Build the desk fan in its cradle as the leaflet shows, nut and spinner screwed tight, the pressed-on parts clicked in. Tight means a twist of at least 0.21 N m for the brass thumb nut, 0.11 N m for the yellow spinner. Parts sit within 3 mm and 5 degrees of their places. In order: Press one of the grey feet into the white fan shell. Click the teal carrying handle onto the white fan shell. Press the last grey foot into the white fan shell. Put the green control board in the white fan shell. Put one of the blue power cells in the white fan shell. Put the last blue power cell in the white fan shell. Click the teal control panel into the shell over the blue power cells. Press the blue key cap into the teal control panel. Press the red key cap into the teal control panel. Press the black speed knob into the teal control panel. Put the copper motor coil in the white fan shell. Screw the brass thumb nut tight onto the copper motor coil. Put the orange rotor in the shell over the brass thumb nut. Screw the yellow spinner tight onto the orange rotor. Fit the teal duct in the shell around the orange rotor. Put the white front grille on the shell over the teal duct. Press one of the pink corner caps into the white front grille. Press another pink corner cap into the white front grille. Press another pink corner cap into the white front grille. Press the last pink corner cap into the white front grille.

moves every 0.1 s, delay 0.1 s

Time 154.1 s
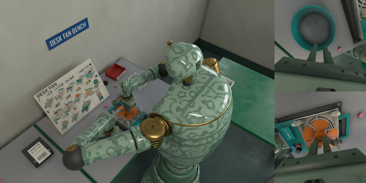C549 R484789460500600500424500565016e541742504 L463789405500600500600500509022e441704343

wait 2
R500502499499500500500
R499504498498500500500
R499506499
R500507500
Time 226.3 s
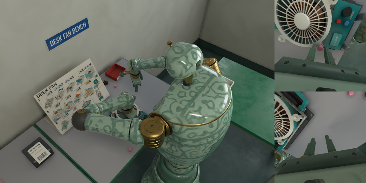C549 R497784501500600500473500596034e565742522 L487790438501600501576500435027e440708388

L501499500
L501494500
L501485500
L497484503
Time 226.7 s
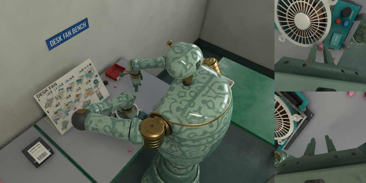C549 R497784501500600500473500596034e565742522 L487788438501600500576500435023e440707388

L491492508
L490501509
L495507505
L500510501
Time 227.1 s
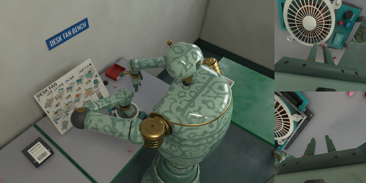C549 R497784501500600500473500596034e565742522 L484786441501600500576500435023e440705388

L501512499
L501514499
hold
hold
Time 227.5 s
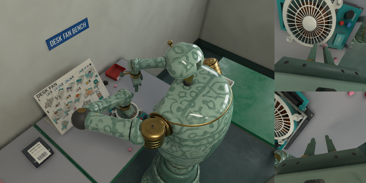C549 R497784501500600500473500596034e565742522 L484786441501600500576499435022e440706388

hold
L500514500
L500515500
hold
hold
